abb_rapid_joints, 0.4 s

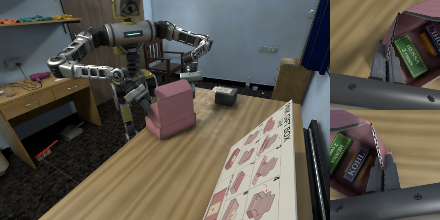R joints 67 44 -82 98 59 -47 15, 550 -110 146, 50 40 -77, 69 -72 8, 2. L joints 63 48 -79 107 46 -54 33, 526 131 147, 56 -30 -77, -54 -84 -7, 2. Torso joints 451. Base. Camera 1178 -344 528, -78 38 -49, 46 88 -6
T_ROB_R: MoveAbsJ [67.2,43.5,-81.7,98.0,59.0,-47.0,14.7], vmax, fine, tool0;
T_ROB_R: g_MoveTo 2.0;
T_ROB_L: MoveAbsJ [63.4,47.5,-79.2,107.3,46.4,-53.8,32.9], vmax, fine, tool0;
T_ROB_L: g_MoveTo 2.0;
Set_torso [451.2];
Set_base [0.0,0.0,0.0];

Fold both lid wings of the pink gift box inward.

T_ROB_R: MoveAbsJ [58.5,36.1,-77.3,105.9,26.1,-66.5,60.7], vmax, fine, tool0;
T_ROB_R: g_MoveTo 0.2;
T_ROB_L: MoveAbsJ [57.1,36.2,-77.7,111.0,20.6,-77.6,72.2], vmax, fine, tool0;
T_ROB_L: g_MoveTo 0.5;
Set_base [0.1,0.0,0.0];
